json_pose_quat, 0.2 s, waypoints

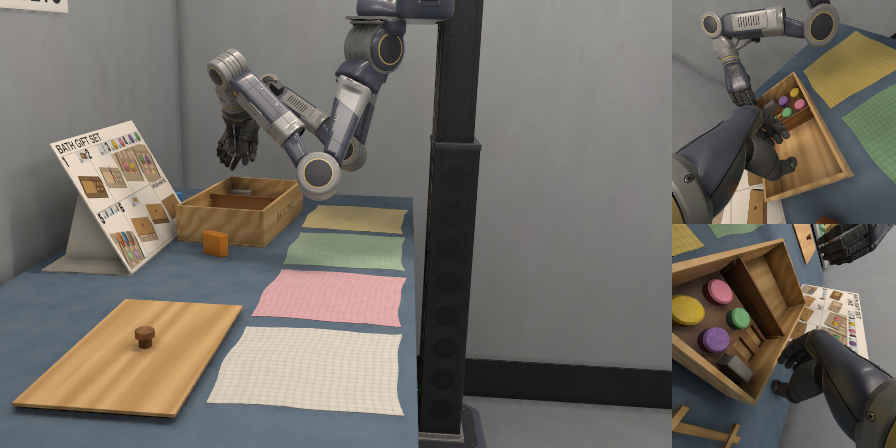R 470 -138 137, 44 -7 -89, 5 100 -5, 27, tips 15 26 125, 21 68 126, 4 68 125, -12 68 122, -28 70 109. L 372 142 202, 0 0 -100, 2 100 0, 30, tips 15 -24 124, 21 -70 125, 4 -69 125, -12 -70 121, -27 -72 109. Base. Camera 34 1750 475, 8 -96 -26, -100 -8 2
{"right": {"position": [0.470, -0.138, 0.137], "rotation": [0.229, 0.018, 0.973, -0.031], "gripper": 0.027, "thumb": [0.015, 0.026, 0.125], "index": [0.021, 0.068, 0.126], "middle": [0.004, 0.068, 0.125], "ring": [-0.012, 0.068, 0.122], "little": [-0.028, 0.070, 0.109]}, "left": {"position": [0.372, 0.142, 0.202], "rotation": [0.002, 0.010, 1.000, 0.000], "gripper": 0.030, "thumb": [0.015, -0.024, 0.124], "index": [0.021, -0.070, 0.125], "middle": [0.004, -0.069, 0.125], "ring": [-0.012, -0.070, 0.121], "little": [-0.027, -0.072, 0.109]}, "base": [0.000, 0.000, 0.000]}

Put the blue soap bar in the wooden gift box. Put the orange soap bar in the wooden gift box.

{"right": {"position": [0.490, -0.134, 0.138], "rotation": [0.219, 0.019, 0.975, -0.025], "gripper": 0.045, "thumb": [0.015, 0.017, 0.125], "index": [0.021, 0.077, 0.126], "middle": [0.004, 0.078, 0.125], "ring": [-0.012, 0.078, 0.122], "little": [-0.028, 0.080, 0.109]}, "left": {"position": [0.375, 0.161, 0.194], "rotation": [0.029, 0.044, 0.999, -0.007], "gripper": 0.046, "thumb": [0.015, -0.016, 0.124], "index": [0.021, -0.077, 0.125], "middle": [0.004, -0.077, 0.125], "ring": [-0.012, -0.078, 0.121], "little": [-0.027, -0.079, 0.109]}}
